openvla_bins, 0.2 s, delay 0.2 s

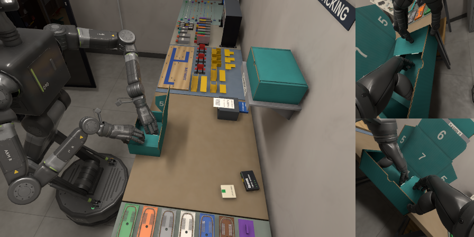R -211 102 1010, 26 62 74, 94 -33 -5, 52, tips 16 19 125, 21 81 127, 4 90 125, -12 92 122, -28 94 108. L -169 65 1130, -1 70 71, -51 -61 60, 96, tips 15 8 123, 21 -103 125, 4 -104 125, -13 -103 122, -28 -102 103. Base. Camera 1733, 2 -69 -72

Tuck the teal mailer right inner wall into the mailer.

129 132 126 127 97 101 64 127 126 128 128 126 128 128 123 127 128 120 128 128 122 129 128 128 128 128 128 128 248 128 128 128 128 128 128 128 129 128 128 128 128 128 128 128 128 128 128
